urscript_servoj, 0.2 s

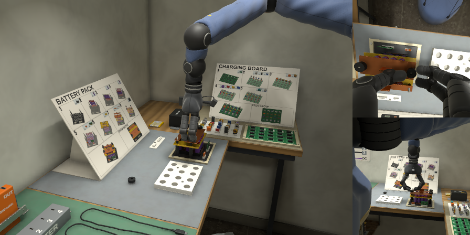R joints 111 48 -121 117 -70 5 64, 675 -293 890, 1 0 -100, -4 100 0, 19, tips 0 -22 159, 15 20 160, -15 20 160. Torso joints 663. Base. Camera 459 615 1320, 27 -90 -35, -96 -30 1
servoj([1.9340, 0.8328, -2.1181, 2.0380, -1.2235, 0.0803, 1.1154])
rq_move(223)
set_thumb([0.000, -0.022, 0.159])
set_index([0.015, 0.020, 0.160])
set_middle([-0.015, 0.020, 0.160])
set_torso([0.663])
set_base([0.000, 0.000, 0.0000])

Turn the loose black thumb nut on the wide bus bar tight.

servoj([1.9503, 0.8292, -2.1442, 2.0390, -1.2013, 0.0861, 0.6966])
set_index([0.015, 0.019, 0.160])
set_middle([-0.015, 0.019, 0.160])
set_torso([0.665])
set_base([0.000, 0.000, 0.0003])
